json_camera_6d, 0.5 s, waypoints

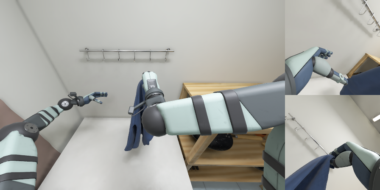R 10 -70 430, -12 -20 97, -7 -97 -21, 0, tips 12 31 105, 18 44 106, 3 44 107, -10 39 103. L -259 19 630, 98 18 11, -1 58 -82, 81, tips 13 10 103, 18 -89 104, 3 -89 105, -11 -90 102. Base. Head 0 35. Camera 792, 0 -81 -58
{"right": {"position": [0.010, -0.070, 0.430], "rotation": [-0.991, 0.093, -0.098, -0.071, -0.975, -0.211], "gripper": 0.000, "thumb": [0.012, 0.031, 0.105], "index": [0.018, 0.044, 0.106], "middle": [0.003, 0.044, 0.107], "ring": [-0.010, 0.039, 0.103]}, "left": {"position": [-0.259, 0.019, 0.630], "rotation": [0.215, -0.797, -0.565, -0.013, 0.576, -0.817], "gripper": 0.081, "thumb": [0.013, 0.010, 0.103], "index": [0.018, -0.089, 0.104], "middle": [0.003, -0.089, 0.105], "ring": [-0.011, -0.090, 0.102]}, "base": [0.000, 0.000, 0.000], "head": [0.001, 0.618]}

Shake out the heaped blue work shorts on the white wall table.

{"right": {"position": [0.010, -0.071, 0.429], "rotation": [-0.991, 0.094, -0.098, -0.072, -0.975, -0.210], "gripper": 0.000, "thumb": [0.020, 0.074, 0.075], "index": [0.014, 0.016, 0.089], "middle": [0.005, 0.026, 0.097], "ring": [-0.010, 0.039, 0.102]}, "left": {"position": [-0.259, 0.020, 0.630], "rotation": [0.215, -0.797, -0.564, -0.013, 0.575, -0.818], "gripper": 0.081, "thumb": [0.013, 0.010, 0.103], "index": [0.018, -0.089, 0.104], "middle": [0.003, -0.089, 0.105], "ring": [-0.011, -0.090, 0.102]}, "base": [0.000, 0.000, 0.000], "head": [0.001, 0.621]}
